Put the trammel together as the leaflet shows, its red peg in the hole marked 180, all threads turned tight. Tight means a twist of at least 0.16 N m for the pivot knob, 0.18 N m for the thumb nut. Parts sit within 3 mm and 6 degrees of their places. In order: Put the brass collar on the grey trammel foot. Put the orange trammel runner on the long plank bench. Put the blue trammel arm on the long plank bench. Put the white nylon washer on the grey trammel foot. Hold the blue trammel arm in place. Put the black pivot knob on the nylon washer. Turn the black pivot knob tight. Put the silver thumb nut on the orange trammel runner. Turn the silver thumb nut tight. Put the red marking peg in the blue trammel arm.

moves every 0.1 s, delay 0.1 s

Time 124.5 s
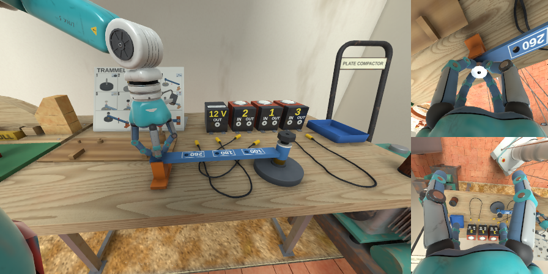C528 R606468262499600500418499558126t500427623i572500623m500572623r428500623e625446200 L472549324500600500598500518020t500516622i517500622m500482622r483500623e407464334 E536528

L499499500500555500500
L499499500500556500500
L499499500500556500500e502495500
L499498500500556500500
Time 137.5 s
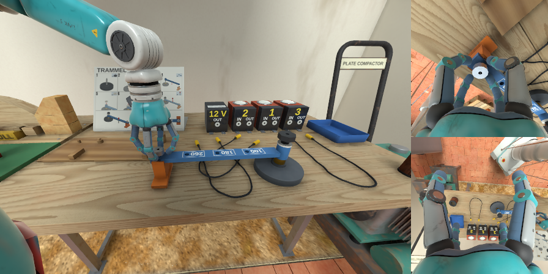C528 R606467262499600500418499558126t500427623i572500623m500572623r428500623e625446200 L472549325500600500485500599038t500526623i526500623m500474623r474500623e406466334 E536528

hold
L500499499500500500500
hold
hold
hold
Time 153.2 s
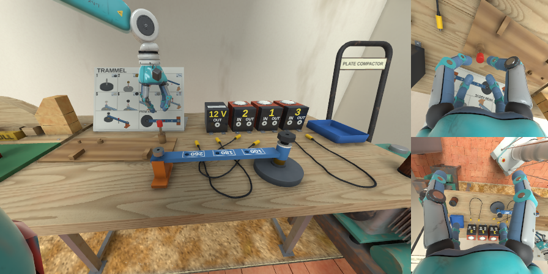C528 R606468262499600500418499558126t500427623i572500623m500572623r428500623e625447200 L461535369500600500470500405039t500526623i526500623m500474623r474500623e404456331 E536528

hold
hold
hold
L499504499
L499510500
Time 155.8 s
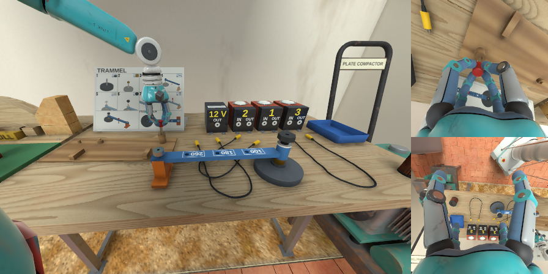C528 R606468262499600500418499558126t500427623i572500623m500572623r428500623e625447200 L460548369500600500470500405015t500512623i516500623m500484623r488500623e406460333 E536528

Lm500516492
L500494499i485500492m500515492
L500486499t500490495
L500475499r514500492e497488496
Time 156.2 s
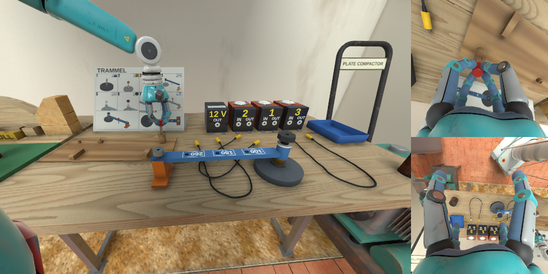C528 R606468262499600500418499558126t500427623i572500623m500572623r428500623e625447200 L461546369500600500470500405014t500512622i516500623m500484622r488500622e405460333 E536528

L500463499
L504454495
L511450489
L519451483
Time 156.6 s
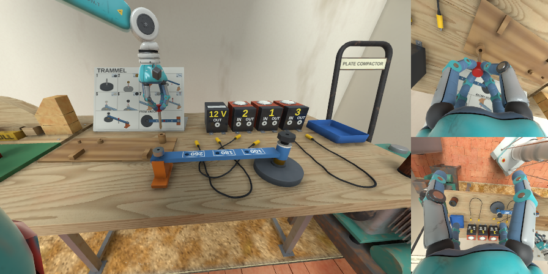C528 R606468262499600500418499558126t500427623i572500623m500572623r428500623e625447200 L463528367500600500470501405014t500512622i516500623m500484622r488500622e403453330 E536528

L525455478500501501500
L531460473500503501500
L534465470500504500500e518485504
L537471467499504500500e522485505
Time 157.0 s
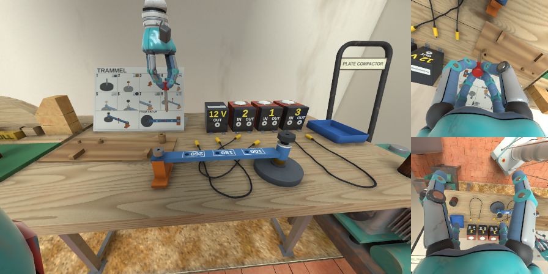C528 R606468262499600500418499558126t500427623i572500623m500572623r428500623e625447200 L476511357500600501466501406014t500512622i516500623m500484622r488500622e408447330 E536528

L539478465500503500500e527488507
L541485464500503500500e531491508
L542492464500504500500e536493509
L542502464500504500500e539496509
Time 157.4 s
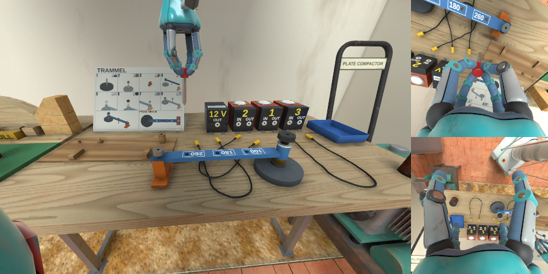C528 R606468262499600500418499558126t500427623i572500623m500572623r428500623e625447200 L493504342499600501462500408014t500512622i516500623m500484622r488500622e421442334 E536528

L541513465500503499500e541499508
L534523471499503499500
L525532478
L515533486
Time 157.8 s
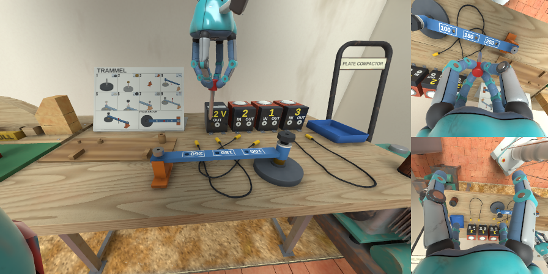C528 R606468262499600500418499558126t500427623i572500623m500572623r428500623e625447200 L508514329499600500458500409014t500512622i516500623m500484622r488500622e437445337 E536528

L506526493
L501515498
L499506499
hold
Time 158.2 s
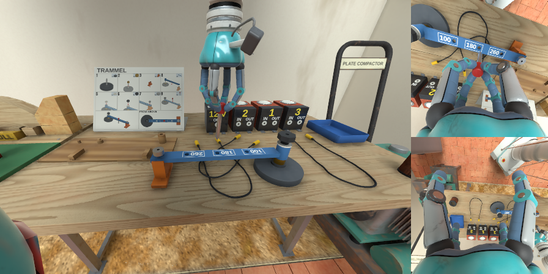C528 R606468262499600500418499558126t500427623i572500623m500572623r428500623e625447200 L510522327500600500458500409014t500512622i516500623m500484622r488500622e440448339 E536528

Lt500491495i484500491m501515492
hold
L500503501
L501512502t500494497i489499495m501511495r509499495
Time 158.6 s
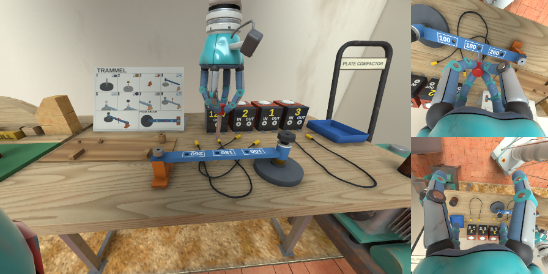C528 R606468262499600500418499558126t500427623i572500623m500572623r428500623e625447200 L510523328500600500458500409014t500512622i516500622m500484622r488500622e440449339 E536528

L501518502m501511495
L501520501m501511495
L500515500m501511495
hold
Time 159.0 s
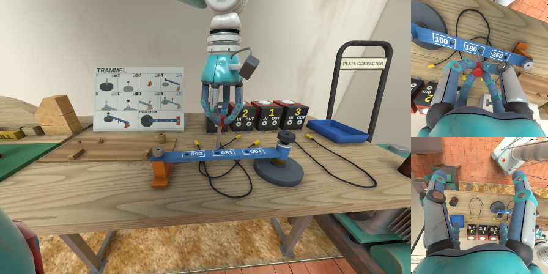C528 R606468262499600500418499558126t500427623i572500623m500572623r428500623e625447200 L510531328500600500458500409015t500512623i516500623m500484623r488500622e442453340 E536528

L499500499
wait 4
L500500500
L500501500
L499501500
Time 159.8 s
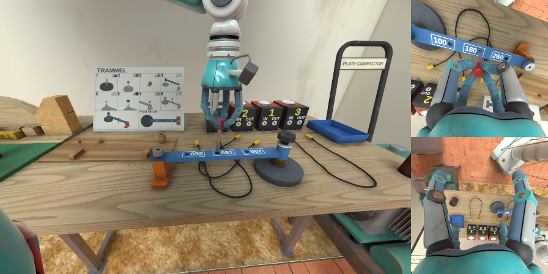C528 R606468262499600500418499558126t500427623i572500623m500572623r428500623e625447200 L510532329500600500458500409015t500512623i516500623m500484623r488500622e442454340 E536528

L499501499
L499503499
L500504499
L500504499e502499500
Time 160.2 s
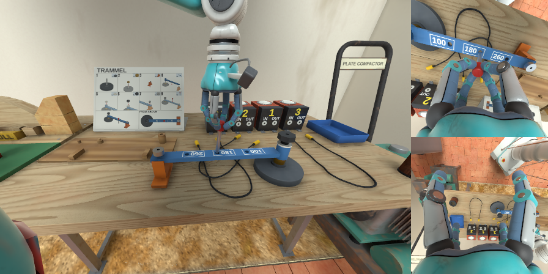C528 R606468262499600500418499558126t500427623i572500623m500572623r428500623e625447200 L510533329500600500458500409015t500512623i516500623m500484623r488500622e443455340 E536528

L500504499
L500503499
L499503500
L499501500
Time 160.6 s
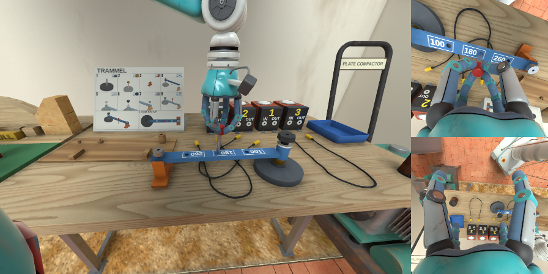C528 R606468262499600500418499558126t500427623i572500623m500572623r428500623e625447200 L510536328500600500458500409015t500512623i516500623m500484623r488500622e443455340 E536528

hold
hold
L500506499
L500513499
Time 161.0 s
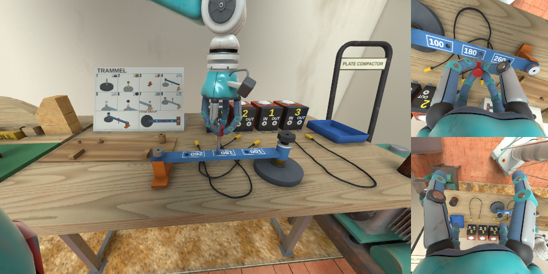C528 R606468262499600500418499558126t500427623i572500623m500572623r428500623e625447200 L510537329500600500458500409015t500512623i516500623m500484623r488500622e444456341 E536528

L499518499
L499518500
L499518500
L500516500
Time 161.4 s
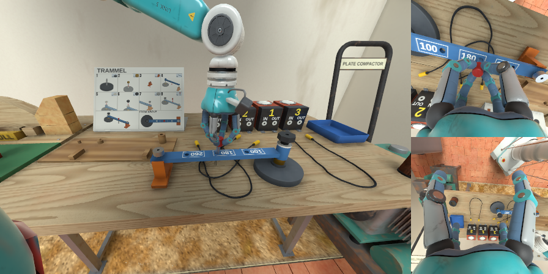C528 R606468262499600500418499558126t500427623i572500623m500572623r428500623e625447200 L510545329500600500458500409015t500512623i516500623m500484623r488500622e445461341 E536528

L500509499
L501502500i488499493m501512494r510499495
L501499500t500492496i486499492m501514493r512499494
Lt500491496i485499492m501515492r513499493
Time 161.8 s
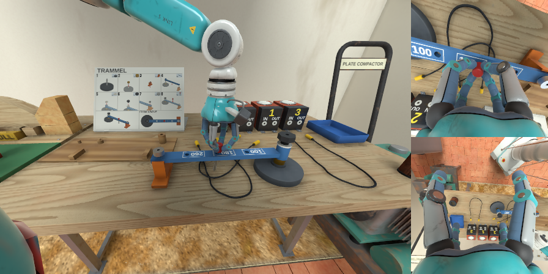C528 R606468262499600500418499558126t500427623i572500623m500572623r428500623e625447200 L510548329499600500458500409015t500512623i516500622m500484623r488500622e446462342 E536528

L501499500t500491495i484499491m501516491r514499492
L501500500i484499491m501516491
L501501500r514499493
L501501500r514499493
L501501500
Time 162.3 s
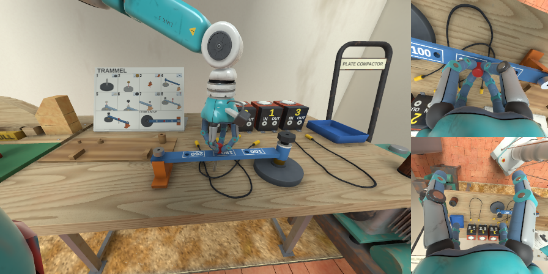C528 R606468262499600500418499558126t500427623i572500623m500572623r428500623e625447200 L510549328499600500458500409014t500512622i516500622m500484622r488500622e446463342 E536528

L501502500
L502502500
L500499500500500500500
L501499500
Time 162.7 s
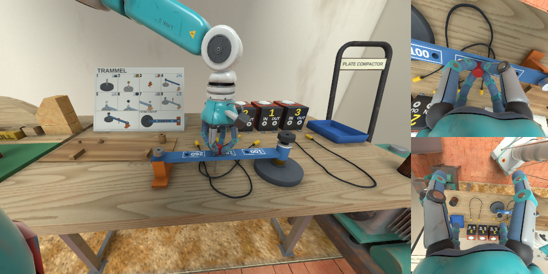C528 R606468262499600500418499558126t500427623i572500623m500572623r428500623e625447200 L510550329499600500458500409014t500512622i515500622m500485622r488500622e446463342 E536528

hold
hold
hold
hold
Li485500493m500514493r513500493
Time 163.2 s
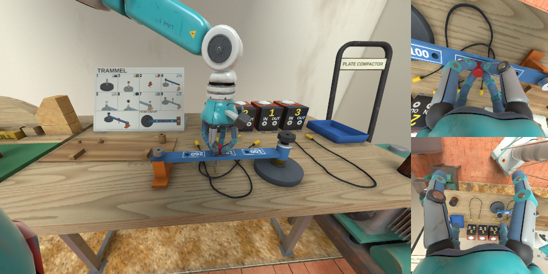C528 R606468262499600500418499558126t500427623i572500623m500572623r428500623e625447200 L510550328499600500458499409014t500512622i515500622m500485622r488500622e446463342 E536528

L502498500t500496498i493500497m500507497r507500497
Lt500501500i501500500m500500501r500500501
L502498500t500502500i501500500m500499500r498500500
L501496500t500503500i502500500m500497500r497500500
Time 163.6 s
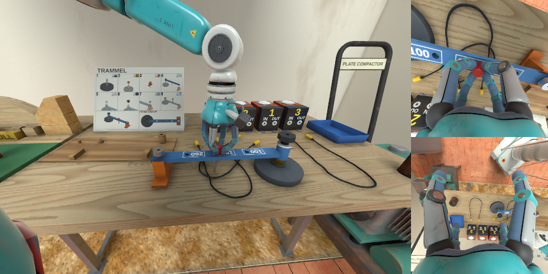C528 R606468262499600500418499558126t500427623i572500623m500572623r428500623e625447200 L510549329499600500458499409018t500514623i517500623m500483623r486500623e446463342 E536528

L501491500t500503500i503500500m500496499r497500499
L500484499t500510500i509500500m500491500r490500499
L499472499t500517500i517500500m500483500r482500500
L499461499t500518501i517500501m500483501r481500501
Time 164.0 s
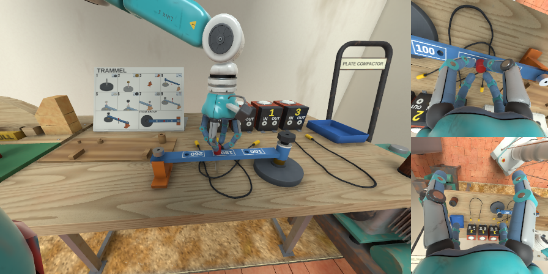C528 R606468262499600500418499558126t500427623i572500623m500572623r428500623e625447200 L510543329499600500458500409037t500525623i525500623m500475623r477500622e445460341 E536528

L499454497t500512500i511500500m500489500
L499452494m500495500
L500451492i502500500m500498500
L500453489e496473492
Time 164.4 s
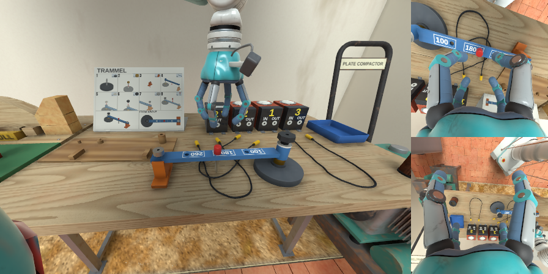C528 R606468262499600500418499558126t500427623i572500623m500572623r428500623e625447200 L510523327500600500458500409059t500537623i536500623m500464623r464500623e441450339 E536528

L500456487501500500500e496475492
L500460487e497481493
L500469489500500500500e498486495
L500478493
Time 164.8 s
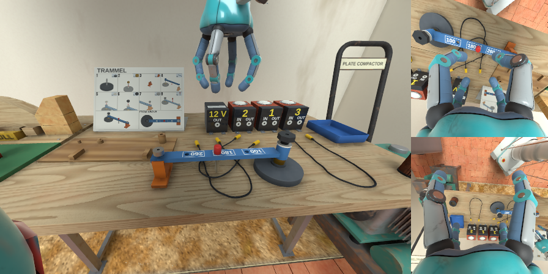C528 R606468262499600500418499558126t500427623i572500623m500572623r428500623e625447200 L511507322500600500458500409060t500537623i536500623m500464623r464500623e440441336 E536528

L500489497
hold
L499499499
hold
hold
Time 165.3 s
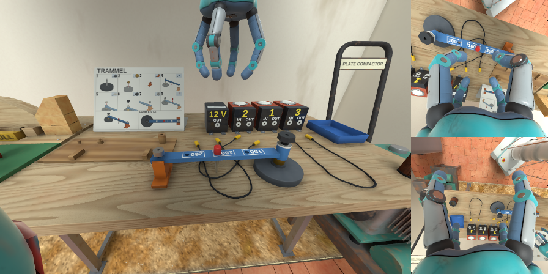C528 R606468262499600500418499558126t500427623i572500623m500572623r428500623e625447200 L511504321500600500458500409060t500537623i536500623m500464623r464500623e440440335 E536528

hold
hold
hold
hold
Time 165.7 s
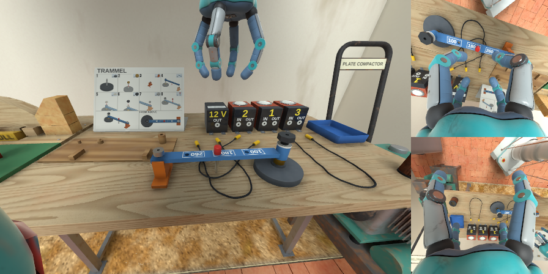C528 R606468262499600500418499558126t500427623i572500623m500572623r428500623e625447200 L511504321500600500458500409060t500537623i536500623m500464623r464500623e440440335 E536528

hold
hold
hold
